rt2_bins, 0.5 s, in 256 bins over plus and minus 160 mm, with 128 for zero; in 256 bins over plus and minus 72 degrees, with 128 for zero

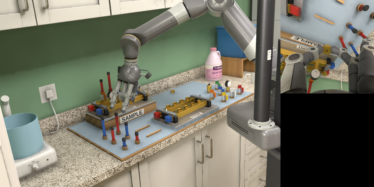R 405 525 1044, 11 10 -99, -70 71 0, 20, tips 0 -23 174, 30 101 174, 0 20 176, -30 101 174. Camera -887 789 1502, 92 -23 -31, -27 -96 -9

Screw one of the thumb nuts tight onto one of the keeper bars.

0 128 37 142 128 128 174 247 128 128 128 128 128 128 128 128 128 128 124 129
